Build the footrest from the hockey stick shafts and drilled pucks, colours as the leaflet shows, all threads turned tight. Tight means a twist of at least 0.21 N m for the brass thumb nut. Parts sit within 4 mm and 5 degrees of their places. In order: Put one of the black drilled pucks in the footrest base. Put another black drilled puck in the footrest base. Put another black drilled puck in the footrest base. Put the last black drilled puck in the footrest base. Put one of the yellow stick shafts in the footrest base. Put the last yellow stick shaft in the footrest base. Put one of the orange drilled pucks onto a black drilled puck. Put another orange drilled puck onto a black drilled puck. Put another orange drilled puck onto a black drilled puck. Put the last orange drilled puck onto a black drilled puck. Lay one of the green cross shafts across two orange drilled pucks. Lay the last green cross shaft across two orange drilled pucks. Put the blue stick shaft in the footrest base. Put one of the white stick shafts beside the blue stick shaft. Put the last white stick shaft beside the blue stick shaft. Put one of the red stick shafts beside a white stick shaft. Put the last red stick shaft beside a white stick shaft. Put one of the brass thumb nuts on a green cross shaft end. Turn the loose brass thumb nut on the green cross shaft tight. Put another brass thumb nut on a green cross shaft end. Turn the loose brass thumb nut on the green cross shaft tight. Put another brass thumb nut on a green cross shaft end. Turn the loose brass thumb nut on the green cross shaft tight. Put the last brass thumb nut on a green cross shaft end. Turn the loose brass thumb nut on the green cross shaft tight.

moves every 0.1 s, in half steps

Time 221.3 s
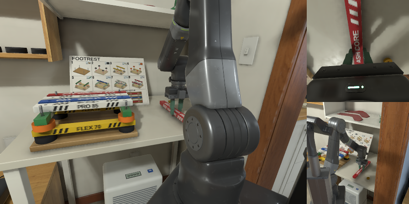C517 R530560418500600500594500535029e527431359

R448432464502470501500
R436428457500464500500
R434430456500464500500
R434432456499464502500
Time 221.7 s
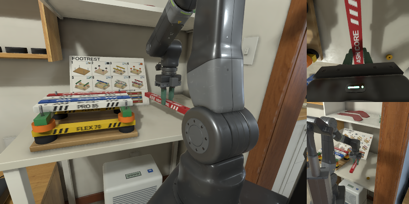C517 R516544408500600501581499559029e529426341

R436430457499464502500
R434430456500464500500
R432434455500462500500
R428448451497458501500
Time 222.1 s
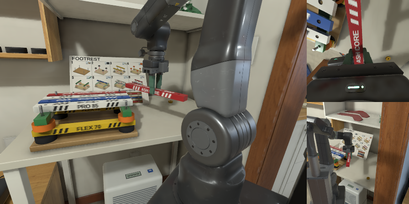C517 R501530398500600501561499579029e534425327

R419464450497454501500
R415482445499452502500
R412494442499452502500
R412502442499452502500
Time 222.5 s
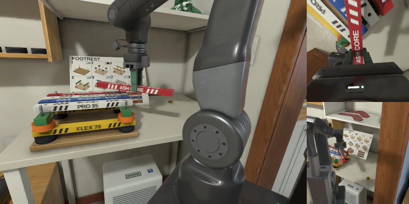C517 R483527386500600500529499596029e536425324

R411504444499450502500
R411502444499450502500
R411502444500450500500
R414506443498450499500
